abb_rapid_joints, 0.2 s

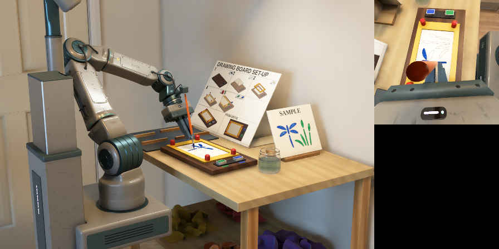R joints -107 42 -89 123 7 58 89, 387 123 70, 16 -57 -81, -97 -25 -1, 6. Torso joints 358. Base. Camera -645 -1563 631, 50 83 -25, 85 -52 -1
MoveAbsJ [-107.0,42.2,-89.3,122.7,7.3,58.4,89.1], vmax, fine, tool0;
g_MoveTo 6.2;
Set_torso [358.0];
Set_base [0.0,0.0,0.0];

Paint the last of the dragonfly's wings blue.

MoveAbsJ [-109.2,41.8,-90.6,124.3,7.2,58.7,89.4], vmax, fine, tool0;
g_MoveTo 0.0;
Set_base [0.0,0.1,0.0];
